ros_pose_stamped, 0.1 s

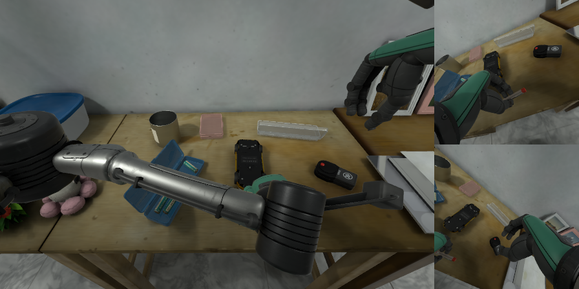R 499 -203 243, 0 0 -100, 99 11 0, 22, tips 15 28 124, 24 65 125, 6 65 125, -10 40 66, -21 39 60. L 421 -96 57, 2 -26 -97, -99 -16 2, 7, tips 15 -35 125, 24 -56 126, 6 -57 125, -10 -42 56, -22 -42 51. Base. Head 5 25. Camera 223 7 416, 74 7 -67, 8 -100 -2
right_pose: {position: {x: 0.4988, y: -0.2028, z: 0.2428}, orientation: {x: 0.668, y: 0.744, z: 0.000, w: 0.001}}
right_gripper: {position: 0.0223}
right_thumb: {thumb_x: 0.0152, thumb_y: 0.0279, thumb_z: 0.1245}
right_index: {index_x: 0.0236, index_y: 0.0655, index_z: 0.1253}
right_middle: {middle_x: 0.0060, middle_y: 0.0650, middle_z: 0.1252}
right_ring: {ring_x: -0.0100, ring_y: 0.0402, ring_z: 0.0660}
right_little: {little_x: -0.0210, little_y: 0.0393, little_z: 0.0596}
left_pose: {position: {x: 0.4210, y: -0.0958, z: 0.0574}, orientation: {x: 0.756, y: -0.641, z: 0.093, w: 0.091}}
left_gripper: {position: 0.0066}
left_thumb: {thumb_x: 0.0149, thumb_y: -0.0346, thumb_z: 0.1248}
left_index: {index_x: 0.0241, index_y: -0.0556, index_z: 0.1256}
left_middle: {middle_x: 0.0059, middle_y: -0.0567, middle_z: 0.1252}
left_ring: {ring_x: -0.0101, ring_y: -0.0419, ring_z: 0.0564}
left_little: {little_x: -0.0217, little_y: -0.0415, little_z: 0.0514}
base: {forward: 0.0000, left: 0.0000, turn_left: 0.000}
head: {pan: 0.081, tilt: 0.429}

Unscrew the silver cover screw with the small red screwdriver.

right_pose: {position: {x: 0.4985, y: -0.1939, z: 0.2373}, orientation: {x: 0.668, y: 0.744, z: -0.001, w: 0.001}}
right_gripper: {position: 0.0225}
right_thumb: {thumb_x: 0.0153, thumb_y: 0.0277, thumb_z: 0.1241}
right_index: {index_x: 0.0236, index_y: 0.0655, index_z: 0.1252}
right_middle: {middle_x: 0.0059, middle_y: 0.0652, middle_z: 0.1253}
right_ring: {ring_x: -0.0101, ring_y: 0.0404, ring_z: 0.0659}
right_little: {little_x: -0.0214, little_y: 0.0397, little_z: 0.0597}
left_pose: {position: {x: 0.4288, y: -0.1023, z: 0.0731}, orientation: {x: 0.738, y: -0.637, z: 0.162, w: 0.156}}
left_gripper: {position: 0.0000}
left_thumb: {thumb_x: 0.0163, thumb_y: -0.0517, thumb_z: 0.1191}
left_index: {index_x: 0.0222, index_y: -0.0476, index_z: 0.1227}
left_middle: {middle_x: 0.0055, middle_y: -0.0496, middle_z: 0.1221}
left_ring: {ring_x: -0.0105, ring_y: -0.0414, ring_z: 0.0569}
left_little: {little_x: -0.0211, little_y: -0.0406, little_z: 0.0521}
head: {pan: 0.078, tilt: 0.429}
